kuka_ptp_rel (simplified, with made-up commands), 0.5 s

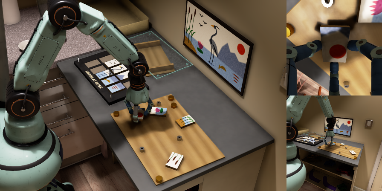R joints 8 17 119 2 37 51, 400 -55 53, -1 0 -100, 50 -86 -1, 46, tips 0 -32 147, 28 18 146, -24 14 145. Torso joints 286. Base. Camera -23 -1192 1171, 28 71 -64, 93 -37 0

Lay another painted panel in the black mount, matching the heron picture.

PTP_REL {A1 -9.67, A2 -0.70, A3 -3.49, A4 -0.52, A5 2.51, A6 -30.19}
GRIP(31.4)
